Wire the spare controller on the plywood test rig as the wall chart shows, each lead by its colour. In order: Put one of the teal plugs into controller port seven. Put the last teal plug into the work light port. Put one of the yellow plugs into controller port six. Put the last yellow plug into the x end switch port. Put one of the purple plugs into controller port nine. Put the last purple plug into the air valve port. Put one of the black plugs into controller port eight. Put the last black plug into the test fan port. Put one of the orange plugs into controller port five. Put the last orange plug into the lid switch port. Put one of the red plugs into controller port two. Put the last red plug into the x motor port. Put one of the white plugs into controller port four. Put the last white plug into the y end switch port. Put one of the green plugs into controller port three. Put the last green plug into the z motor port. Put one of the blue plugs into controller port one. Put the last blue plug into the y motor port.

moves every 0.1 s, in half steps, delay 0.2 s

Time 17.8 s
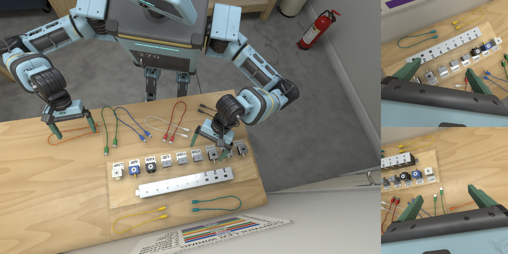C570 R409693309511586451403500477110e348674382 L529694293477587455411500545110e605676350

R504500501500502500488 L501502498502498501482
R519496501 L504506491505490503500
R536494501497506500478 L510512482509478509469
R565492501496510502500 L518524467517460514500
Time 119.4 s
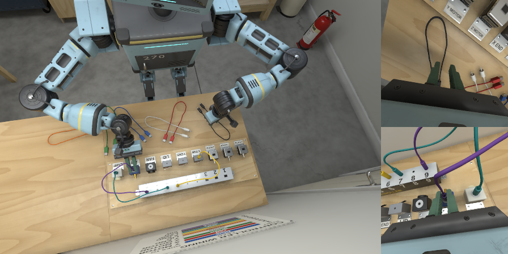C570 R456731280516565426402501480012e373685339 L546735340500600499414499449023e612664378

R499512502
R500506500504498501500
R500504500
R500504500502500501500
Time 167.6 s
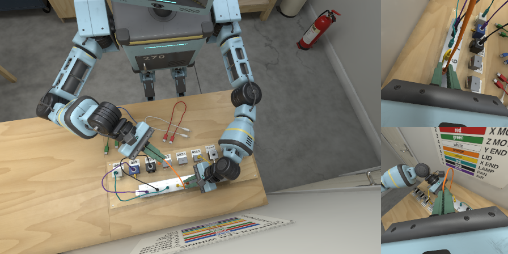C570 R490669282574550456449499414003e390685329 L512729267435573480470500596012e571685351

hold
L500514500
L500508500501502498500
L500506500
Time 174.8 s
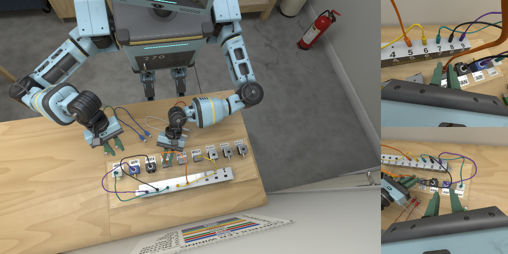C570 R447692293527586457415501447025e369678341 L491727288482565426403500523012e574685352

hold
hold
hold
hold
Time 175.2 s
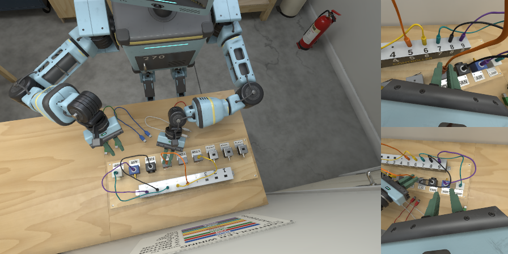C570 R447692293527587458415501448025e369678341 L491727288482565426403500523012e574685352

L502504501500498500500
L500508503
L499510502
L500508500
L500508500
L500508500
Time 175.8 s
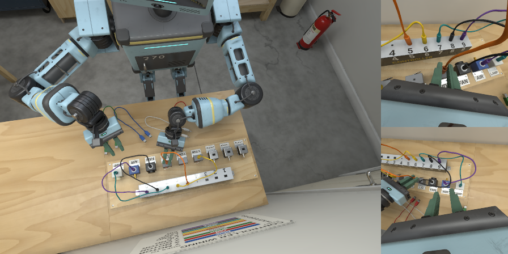C570 R447692293527587458415501448025e369678341 L491729288483565426403500523012e574686352

L500508500
L500508500
L501508498
hold
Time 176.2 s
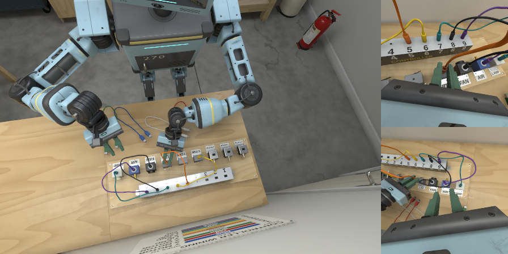C570 R447692293527587458415501448025e369678341 L491730288483565426403500523012e574687353

hold
L501510498501500498500
L501516498503500500500
L501520498
L501522498503500500500
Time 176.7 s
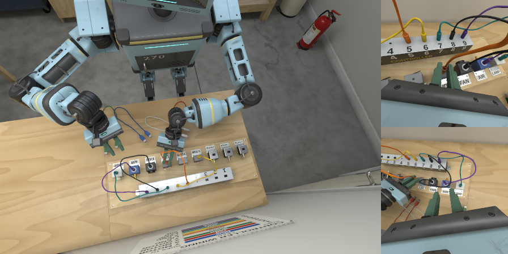C570 R447692293527587458415501448025e369678341 L491731288482565426403500523012e574687353

L501528498
L501530498504500498500
L500524500
L500522500
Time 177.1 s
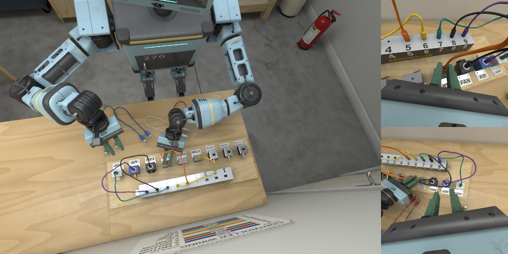C570 R447692293527587458415501448025e369678341 L491733288482565426403499523012e574689353

L500514500503500500500
L501506498
hold
hold
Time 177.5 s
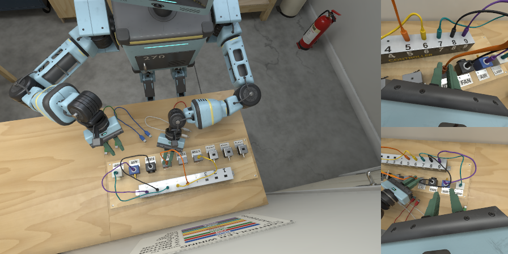C570 R447692293527587458415501448025e369678341 L491733288482564426403500523012e574689353

hold
hold
L500504500500500500518
hold
hold
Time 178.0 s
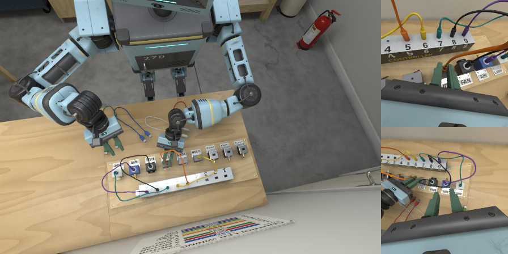C570 R447692293527587458415501448025e369678341 L491733288482565426403500523012e574689353

hold
R502498501499498502500 L502498501
R509492509498490506500 L504490512
R518484523498480513500 L507476529e514482500
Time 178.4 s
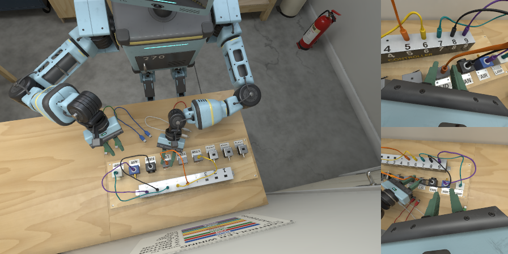C570 R447692293527587458415501448025e369678341 L491733288482565426403500523030e574689353

R538478544497462522500 L511454554
R556478563497446529500 L517436573501502498500
R563486574497438532500e553464459 L520430583505508496500
R565496575499436533497e550448464 L523430582507518493508e546446510
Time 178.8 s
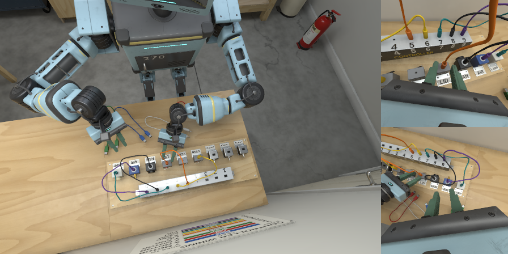C570 R452689298525588460425492435025e373676338 L492728295482565426403500523030e577686354

R562504575498436530500e551442469 L545434561512530489500
R562510575501436527500e557450471 L571436538514538488516
R563522574502436526500e567470471 L587446519514542490500
R563526571502436526500e570468473 L592448508513544492509
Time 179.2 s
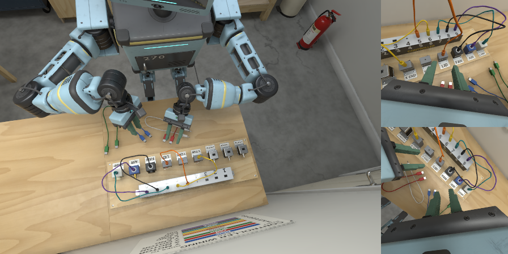C570 R465687314520593469467476409022e384666330 L499712311476570432407503536038e589675357

R560532568503434524500e572476477 L594448502512546494500
R557540569504434522500e576496478 L594450498510546497500
R553552567506434519500 L594452495506546499500
R549560559506434519500 L596454496504546501500
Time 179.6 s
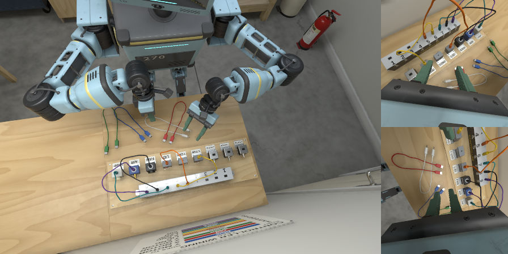C570 R479693330514597478519475405022e399659324 L518701313462577449423504564056e609664374

R544568553507432517500 L597452494503546502500
R538576546507432515500 L592454494501546506500
R530584538508432513500 L585458494498544506500
R523586530509434511500 L572464494497540508500
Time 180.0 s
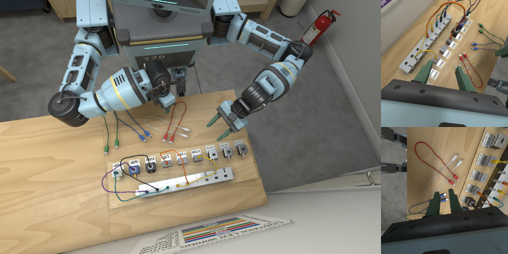C570 R489705343508599488566486426022e415665321 L539691312447579468448501586056e618663387

R514582522510440510500 L548474497497530508500
R505574513510446507500 L530484499499520504500
R501552506505462503500 L513494499499510502500
R500530503503478502500
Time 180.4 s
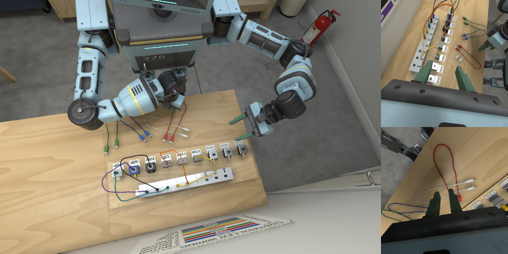C570 R495724350502600497594497465022e423675321 L555683311436575483475500597056e619664388

R500514500502490501500
R500504500
hold
hold
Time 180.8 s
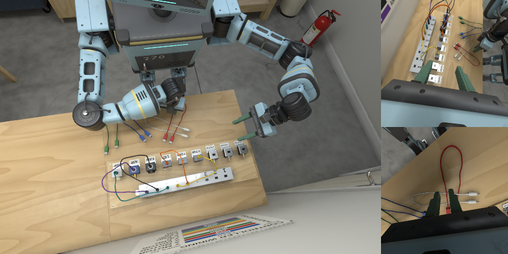C570 R495732351500600500599500485022e424680321 L557682311434574486479500598056e619664388

hold
R498510499
R500524497
R501542496
R501554496e499522504
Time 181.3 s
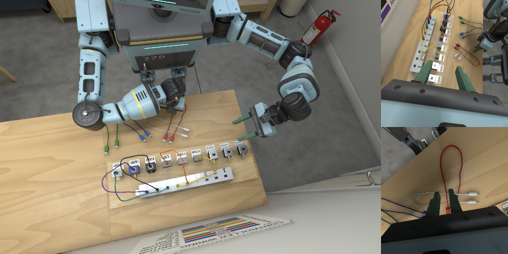C570 R495732351500600500599500485022e424680322 L557682311434574486479500598056e619664388

R500556497
R500548497
R501532498497500500500
R500520500
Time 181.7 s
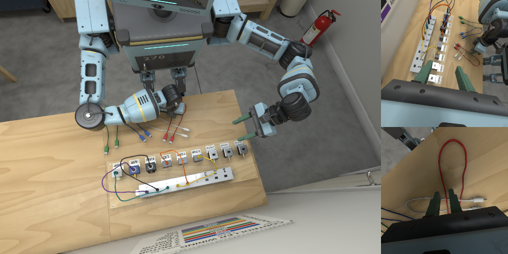C570 R495743350500600500599500485022e423685322 L557682311434574486479500598056e619665388

R500510500500500500500
hold
hold
R500502500500500500478
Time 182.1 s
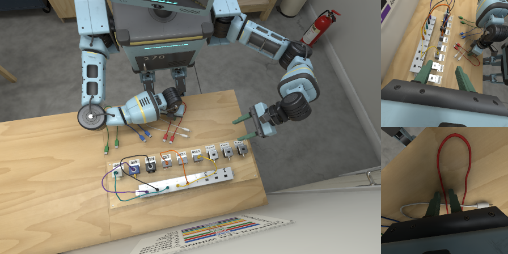C570 R495748350500600500599500485021e423688323 L557682311434574486479500598056e619664388

hold
hold
hold
R499498502
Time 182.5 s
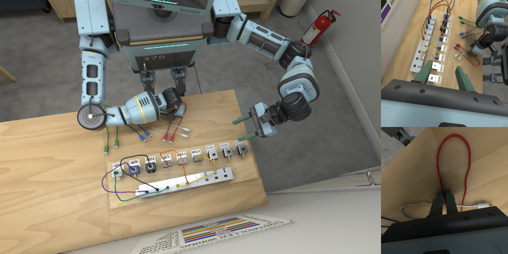C570 R495748350500600500599500485004e423688323 L557682311434574486479500598056e619664388

R499488512
R499474526
R500456546
R499440560
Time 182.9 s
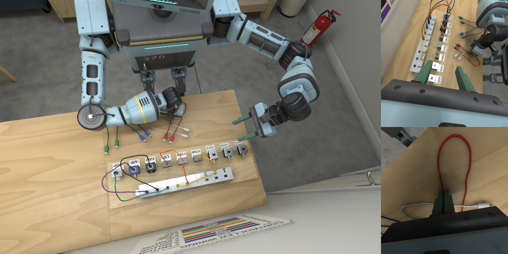C570 R495747350500600500599500485003e424688323 L557682311434574486479500598056e619665388

R499426558
R502418543
R504410525502502501500
R506406512503504500500
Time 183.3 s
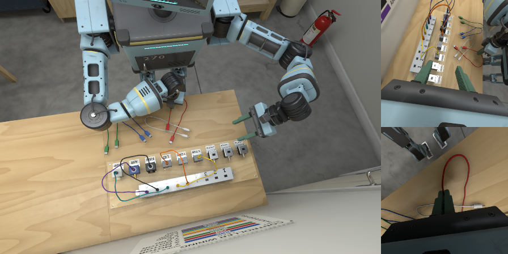C570 R495735362500600499599500485003e429683322 L557682311434574486479500598056e619664388

R508404503505512496500
R508406499506518495500e498446496
R509406494507522493500
R510406492510524492500
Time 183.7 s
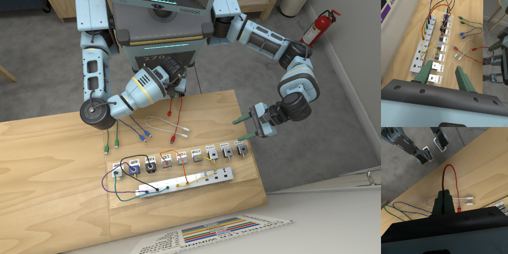C570 R496714365502600501598499480003e433673321 L557682311434574486479500598056e619664388

R510406492510526492500e482426502
R510406492510524492500e478418504
R510404492510524492500
R509404494513524492500
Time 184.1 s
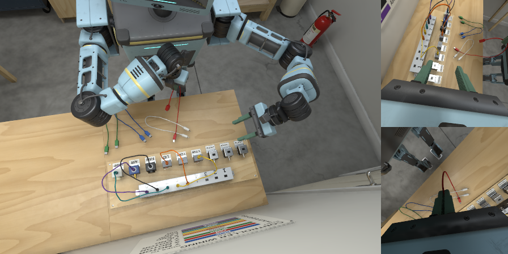C570 R498694364508599507593495463003e430659321 L557682311434574486479500598056e619664388

R509404494512526494500
R508404496512526494500
R507404497513524495500
R506406499513524495500
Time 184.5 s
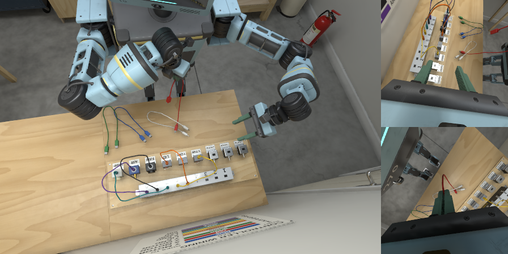C570 R500673363515598513584494446003e428647323 L557682311434574486479500598056e619664388

R506414499513522495500e494452515
R503428500512520496500
R503448500510516497500
R503470500507512497500
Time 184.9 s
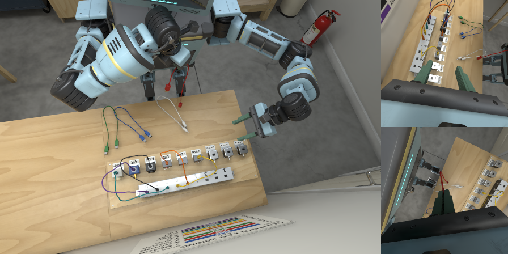C570 R501653362522596519573497432003e427637326 L557682311434574486479500598056e619664388

R502486501
hold
R500500500
hold
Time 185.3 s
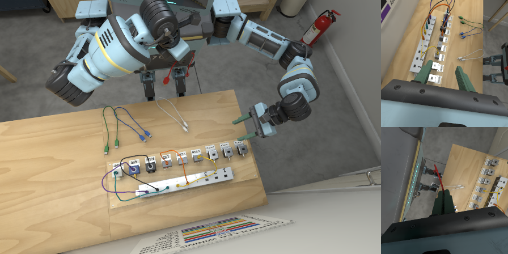C570 R501645362525594523566500425003e426634327 L557682311434574486479500598056e619664388

hold
hold
hold
hold
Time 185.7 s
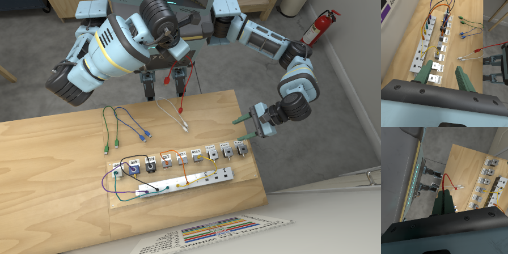C570 R501645362525594522566500425003e426634327 L557682311434574486479500598056e619664388

hold
hold
hold
hold
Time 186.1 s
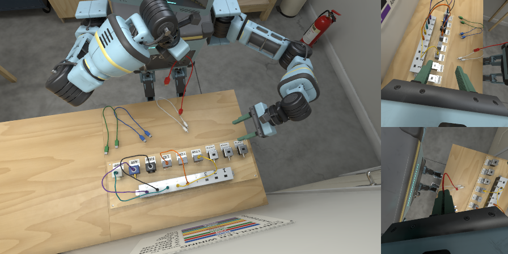C570 R501645362525594522567500425003e426634327 L557682311434574486479500598056e619664388

hold
hold
hold
hold
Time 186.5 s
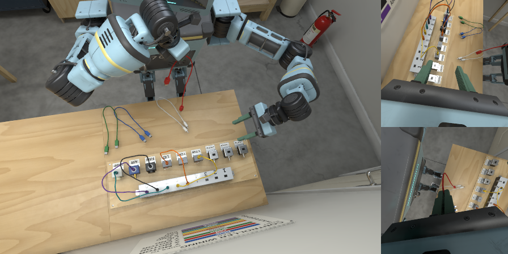C570 R501645362525594522567500425003e426634327 L557682311434574486479500598056e619664388

hold
hold
hold
hold
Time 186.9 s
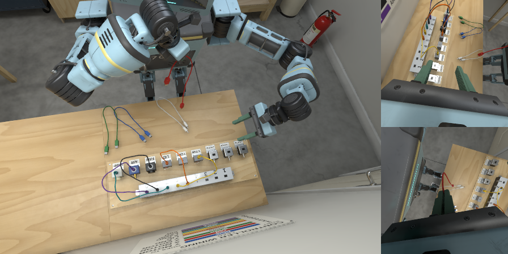C570 R501645362525594522567500425003e426634327 L557682311434574486479500598056e619664388

hold
hold
hold
hold
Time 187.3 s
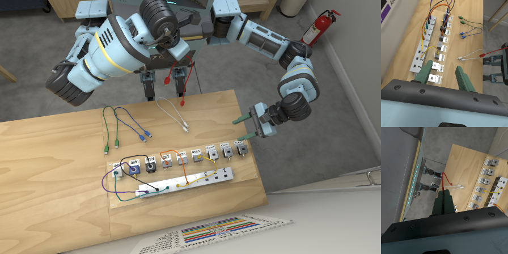C570 R501645362525594522567500425003e426634327 L557682311434574486479500598056e619664388

hold
hold
hold
hold
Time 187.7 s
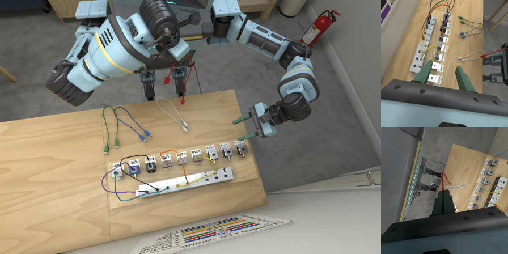C570 R501645362525594522567500425003e426634327 L557682311434574486479500598056e619664388

hold
hold
hold
hold
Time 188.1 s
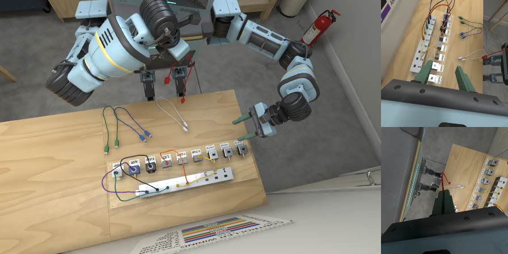C570 R501645362525594522567500425003e426634327 L557682311434574486479500598056e619664388

hold
hold
hold
hold
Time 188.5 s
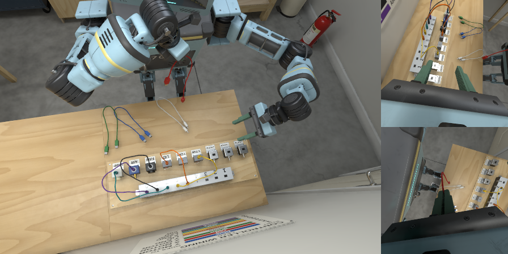C570 R501645362525594522567500425003e426634327 L557682311434574486479500598056e619664388

hold
hold
hold
hold
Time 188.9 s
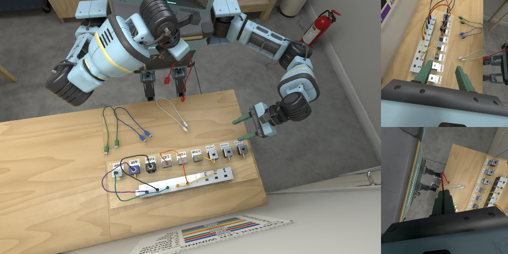C570 R501645362525594522567500425003e426634327 L557682311434574486479500598056e619664388

hold
hold
hold
hold
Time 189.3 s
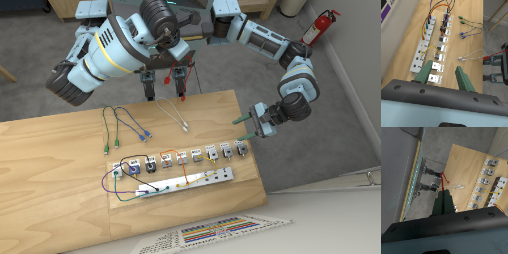C570 R501645362525594522567500425003e426634327 L557682311434574486479500598056e619664388

hold
hold
R502498497501502498500 L485518497
R505494489500504497500 L472534495
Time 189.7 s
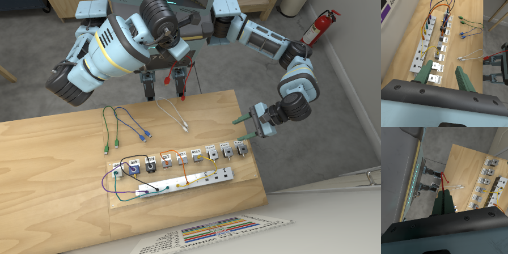C570 R501645362525594522567500425003e426634327 L557682311434574486479500598056e619664388

R510490478499508494500 L477526494
R515484471500512490500
R522478462500516486500
R529472452501518484500
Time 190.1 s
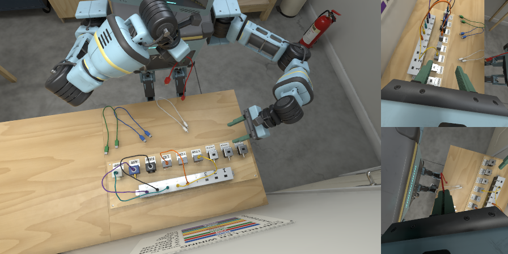C570 R502643360528594521564498423003e426634327 L553687310434574486479500598056e618666387

R534466441502522480500 L500500500
R539460430504526476500
R544454419507530473500e494498501
R549450412507532469500e497498500
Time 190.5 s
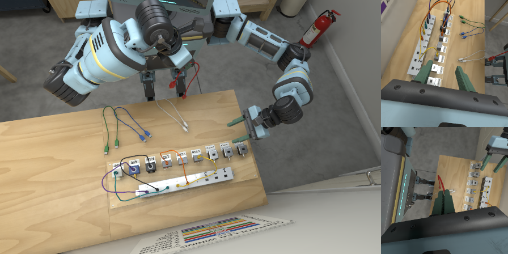C570 R508637350542589518552492415003e425634327 L553687310434574486479500598056e618666387

R550446408508532467500e503502500
R550446408511530466500e506506499
R547450416513528468500 Le500492500
R541456424512524469500
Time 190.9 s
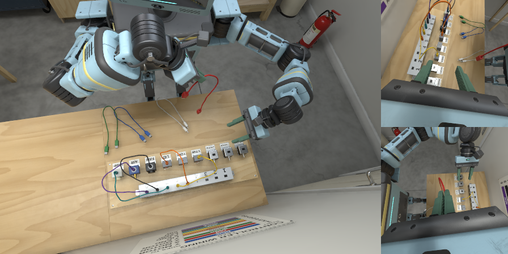C570 R519627331564576511530489405003e425634327 L553687310434574486479500598056e618666386

R535460436511518474500
R528468446509514480500
R524474458507512483500
R518478467508510486500
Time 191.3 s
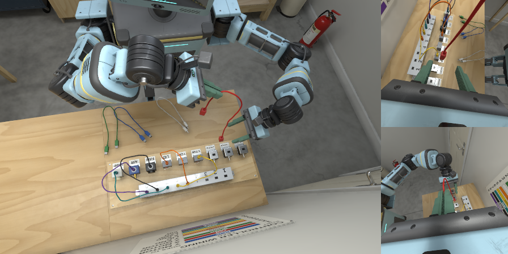C570 R528617315580560506511495401003e428635326 L553687310434574486479500598056e618666387

R512486479504506491500
R506492487502504494500
hold
R501498498
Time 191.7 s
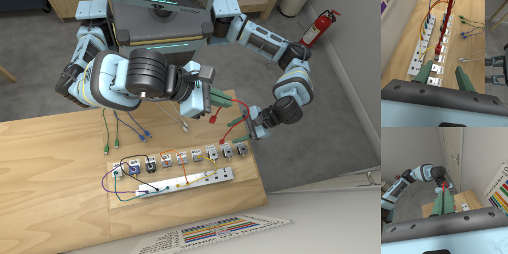C570 R532612307586551503504499400003e432636327 L553687310434574486479500598056e618666387

hold
R500500500
hold
hold
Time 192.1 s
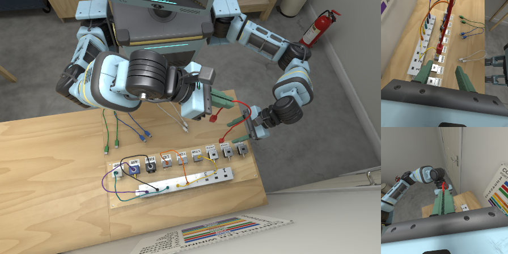C570 R532611307587550502503499400003e432636327 L553687310434574486479500598056e618666387

hold
hold
hold
hold
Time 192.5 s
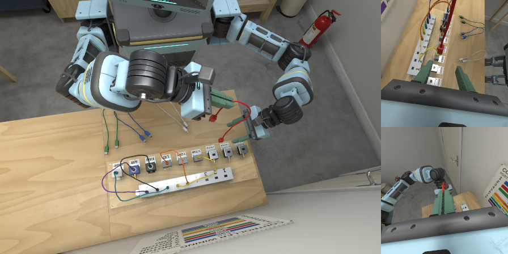C570 R532612307587550502503499400003e432636327 L553687310434574486479500598056e618666387

hold
hold
hold
hold
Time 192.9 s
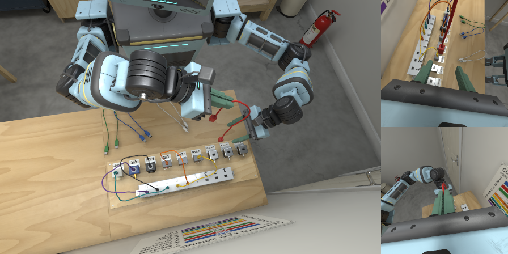C570 R532612307587550502503499400003e432636327 L553687310434574486479500598056e618666387

hold
hold
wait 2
L495498494501504498492
L486496488501506498484
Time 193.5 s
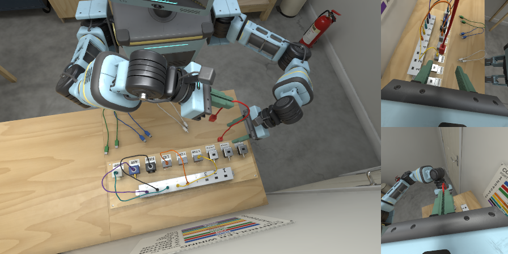C570 R532612307587550502503499400003e432636327 L553687310434574486479500598056e618666387

L473494479501508498500
L464494475504508498500
L459498479504508498500
L461504485
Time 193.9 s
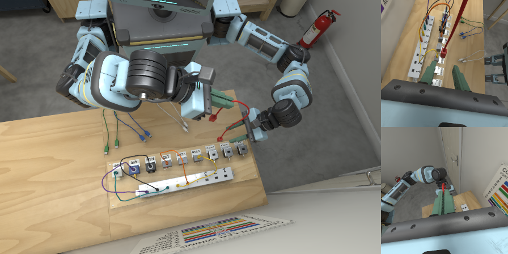C570 R532612307587550502503499400003e432636327 L550686308435575489483499599040e616665382

L473504493500502500500
L485504497500500500460
L494502498
hold
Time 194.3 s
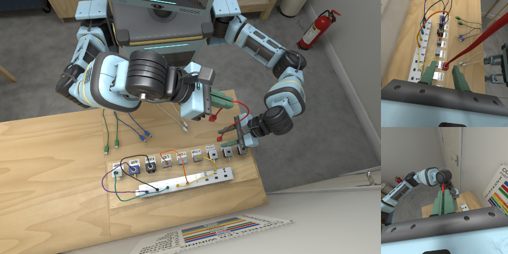C570 R532612306587550502503499400003e432636327 L542686304435576493487498599040e610665375

hold
hold
hold
R500502500502500501500 L501500498
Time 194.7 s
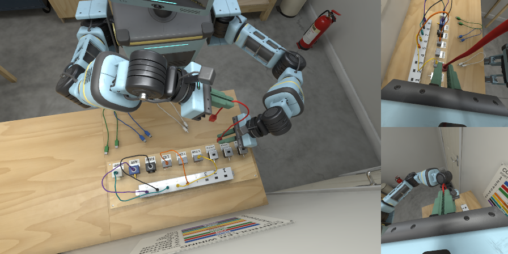C570 R532612307587550502503499400003e432636327 L541686304435576493487498599013e610665375

R501516496502506501500 L503500485
R504532491502514504500 L504502466
R507560480501524508500 L508512440499498502500e470496467
R509582472500532510500 L511522418497496500500
